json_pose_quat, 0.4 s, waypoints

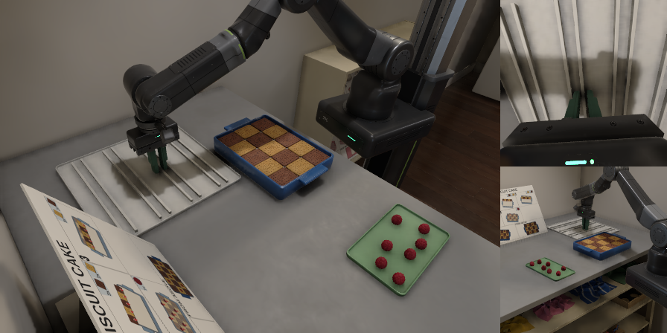R 749 -44 869, 0 0 -100, 98 22 0, 13. Base. Camera 885 628 1419, -40 -66 -64, -87 49 4
{"arm": {"position": [0.749, -0.044, 0.869], "rotation": [0.001, -0.626, -0.780, 0.001], "gripper": 0.013}, "base": [0.000, 0.000, 0.000]}

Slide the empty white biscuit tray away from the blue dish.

{"arm": {"position": [0.750, -0.044, 0.869], "gripper": 0.000}}
